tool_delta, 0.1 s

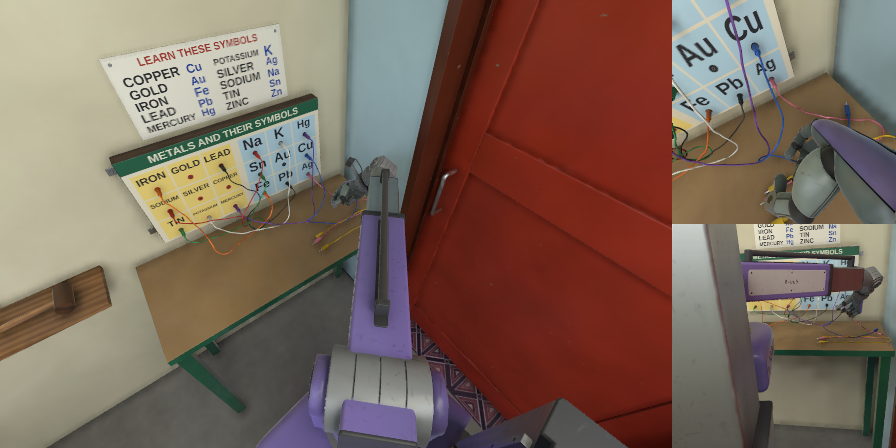R -17 727 741, -70 59 -40, -6 51 86, 9, tips 18 28 104, 18 67 105, 6 36 87, -8 32 78, -18 32 70. Base. Camera 855, 0 74 67, 100 0 0

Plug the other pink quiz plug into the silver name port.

R489496514501489483499t500500500i500500500m500500500r500500499l500500500 B500500500
